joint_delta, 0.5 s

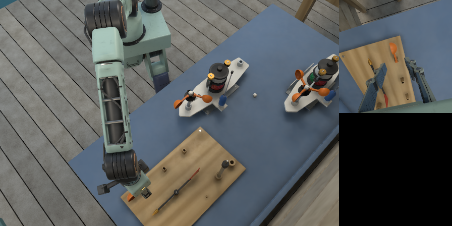R joints 16 51 6 66 -1 66 54, 632 -118 92, -4 7 -100, -91 -42 1, 56. Torso joints 379. Base. Camera 867 -96 1004, -45 15 -88, 31 95 0

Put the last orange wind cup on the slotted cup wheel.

R502517497515500463496464 B500500500
